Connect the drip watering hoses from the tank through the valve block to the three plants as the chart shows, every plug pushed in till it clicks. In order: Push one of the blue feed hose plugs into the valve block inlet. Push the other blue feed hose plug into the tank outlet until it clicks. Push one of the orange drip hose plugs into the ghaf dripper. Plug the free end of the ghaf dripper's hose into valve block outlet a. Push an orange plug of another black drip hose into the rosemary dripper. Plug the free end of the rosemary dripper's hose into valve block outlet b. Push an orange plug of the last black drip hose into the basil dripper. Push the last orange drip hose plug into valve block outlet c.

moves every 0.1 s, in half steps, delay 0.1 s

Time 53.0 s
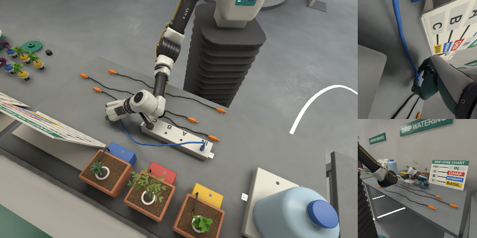C556 R441666369465571562417507445003t518533606i518559608m507543569r490540561l479539555e497625431

R508442501490504499500m500500497l500500498
R511436497482508498500m500500497r500501497l500500498
R511448499482508498500
R509464499486506498500m500501498l500501498
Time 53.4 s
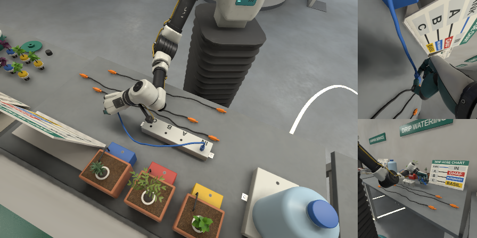C556 R443655369468576556415503447004t518533606i518559608m507543565r491540558l479540553e493624433

R504480499
Rr499501499
hold
hold
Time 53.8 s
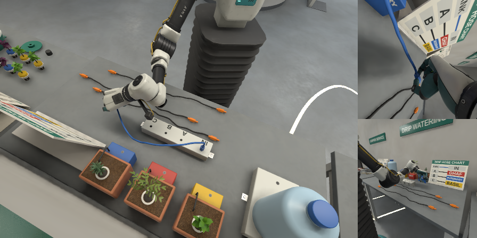C556 R443652368470579554414502449004t518533606i518559608m507544563r490541556l479541551e491623434

Rm500501499r500502499l500501500
hold
hold
hold
R509494518487506500500
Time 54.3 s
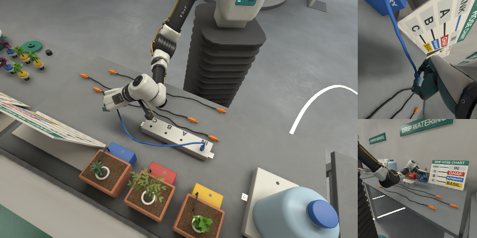C556 R443652368470579554414502449004t518533606i518559608m507545563r490543556l478542551e492623434

R515494537475512500500
R522494556465518499500
R525492565458520499500t500507496i502492496
R527492566459520497500t500509495i502490495
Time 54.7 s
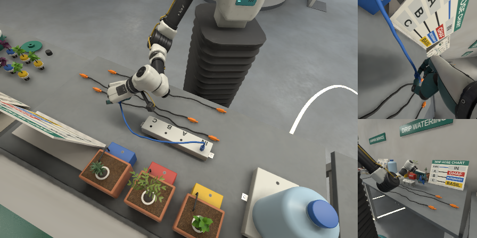C556 R447652376474588540410493458004t518533606i518559608m507545563r490543556l478542551e486624444

R523494558463518498500t500511494i502489494
R517496539475514498500t501512493i502487493
R512498521486508498500t501514492i503486492
Rt501513492i503487492
